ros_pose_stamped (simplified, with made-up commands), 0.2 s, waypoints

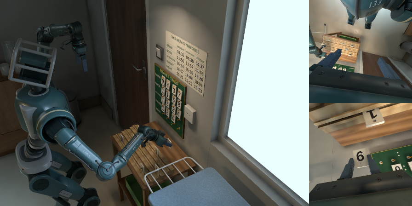R 614 -331 831, 71 -2 -70, 4 100 1, 39. L 285 46 1265, 0 0 -100, 0 100 0, 110. Camera -59 -1370 1930, 41 73 -55, 86 -50 -2
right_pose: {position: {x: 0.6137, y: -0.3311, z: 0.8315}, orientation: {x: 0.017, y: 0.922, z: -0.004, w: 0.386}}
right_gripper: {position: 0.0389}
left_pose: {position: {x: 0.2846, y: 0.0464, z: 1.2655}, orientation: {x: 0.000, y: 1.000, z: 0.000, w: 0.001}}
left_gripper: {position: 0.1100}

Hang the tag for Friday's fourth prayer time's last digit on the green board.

right_pose: {position: {x: 0.6765, y: -0.2705, z: 0.8770}, orientation: {x: 0.013, y: 0.922, z: -0.005, w: 0.386}}
right_gripper: {position: 0.0299}
left_pose: {position: {x: 0.2850, y: 0.0467, z: 1.2653}, orientation: {x: 0.000, y: 1.000, z: -0.001, w: 0.000}}
